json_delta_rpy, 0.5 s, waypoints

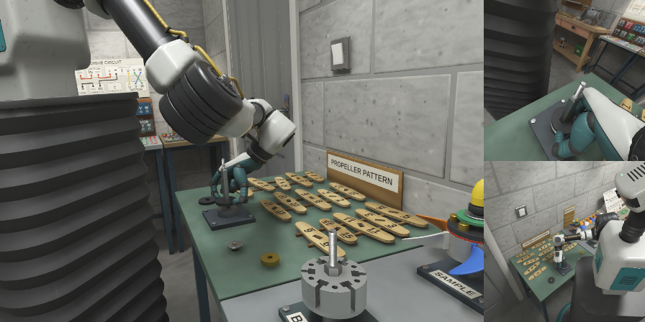R 215 -287 42, -37 11 -92, 27 96 0, 32, tips 17 14 109, 16 79 110, 6 45 63, -10 43 56, -22 42 51. Base. Camera -444 -667 322, 87 43 -22, 43 -90 -7

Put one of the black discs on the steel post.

{"arm": {"position": {"x": 1.6, "y": -0.6, "z": -10.2}, "rotation": {"roll": -0.2, "pitch": -0.1, "yaw": 0.0}, "grip": 0.36, "thumb": {"thumb_x": 0.0, "thumb_y": -2.3, "thumb_z": 3.1}, "index": {"index_x": 0.0, "index_y": 2.2, "index_z": 3.7}, "middle": {"middle_x": 0.0, "middle_y": 0.0, "middle_z": -0.1}, "ring": {"ring_x": -0.1, "ring_y": 0.2, "ring_z": -0.2}, "little": {"little_x": 0.5, "little_y": -0.6, "little_z": 0.1}}, "base": {"forward": 0.1, "left": 0.1, "turn_left": 0.0}}
